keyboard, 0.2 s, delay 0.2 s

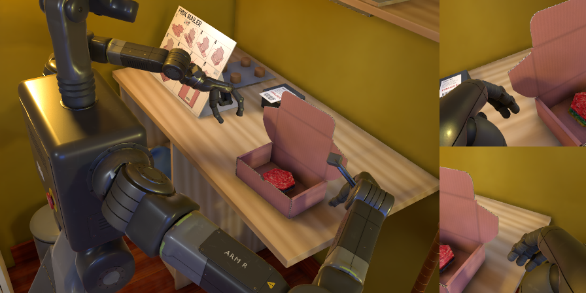R 313 716 817, -29 82 49, 73 -14 67, 46, tips 15 17 125, 21 78 125, 4 79 125, -13 78 122, -27 80 109. L 57 738 1191, 32 90 -31, -87 15 -47, 48, tips 15 -16 124, 24 -78 126, 6 -80 125, -10 -40 66, -21 -39 59. Base. Camera 1797, 2 58 81, 100 -4 0

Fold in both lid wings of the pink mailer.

R> d19 f8 w21 i5 e3 j6 x33 thumb 2 27 -7 index 0 -13 -2 middle 0 -5 -1 L> d10 f3 w17 k7 q3 l3 x13 thumb 0 -7 -1 index -1 3 -1 middle 0 4 -1 ring 0 0 -1
